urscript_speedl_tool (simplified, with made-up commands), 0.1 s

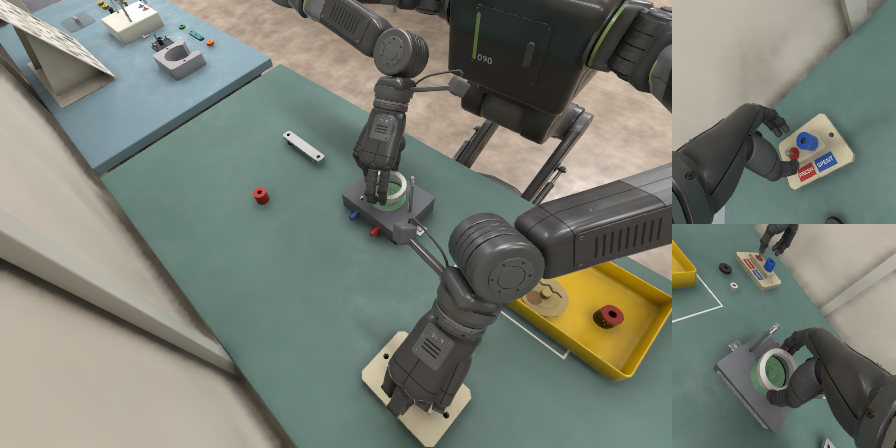R 32 522 434, 0 100 0, -44 0 -90, 66, tips 15 7 124, 24 88 125, 7 88 125, -10 42 56, -22 42 51. L 46 520 86, 8 99 -9, 73 0 69, 47, tips 15 -16 125, 23 -77 125, 6 -78 125, -10 -40 66, -22 -39 60. Base. Camera 606, -11 83 55, 99 13 0

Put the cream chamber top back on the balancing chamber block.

right: speedl(in_tool([-0.002, 0.000, 0.040, 0.00, 0.00, 0.00]), a=5)
right: rq_move(118)
right: set_thumb([0.000, 0.000, 0.000])
right: set_index([0.000, 0.000, 0.000])
right: set_middle([0.000, 0.000, 0.000])
right: set_ring([0.000, 0.000, 0.000])
right: set_little([0.000, 0.000, 0.000])
left: speedl(in_tool([-0.003, 0.003, -0.001, 0.00, 0.00, 0.00]), a=5)
left: rq_move(131)
left: set_thumb([0.000, 0.000, 0.000])
left: set_index([0.000, 0.000, 0.000])
left: set_middle([0.000, 0.000, 0.000])
left: set_ring([0.000, 0.000, 0.000])
left: set_little([0.000, 0.000, 0.000])
set_base([0.000, 0.000, 0.00])
